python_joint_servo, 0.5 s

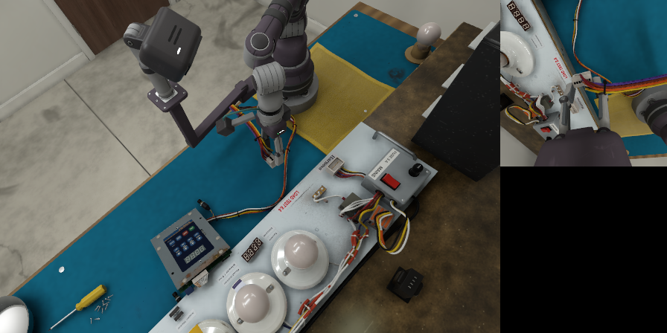R joints 37 32 -36 76 -46 62 74, 186 -254 1050, 7 -10 -99, -99 14 -8, 31. Camera 410 -449 1575, -40 24 -89, 69 72 -12
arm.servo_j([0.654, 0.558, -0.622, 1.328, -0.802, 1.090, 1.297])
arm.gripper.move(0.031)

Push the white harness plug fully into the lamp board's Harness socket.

arm.servo_j([0.774, 0.462, 0.045, 1.006, -0.445, 1.483, 2.030])
arm.gripper.move(0.020)
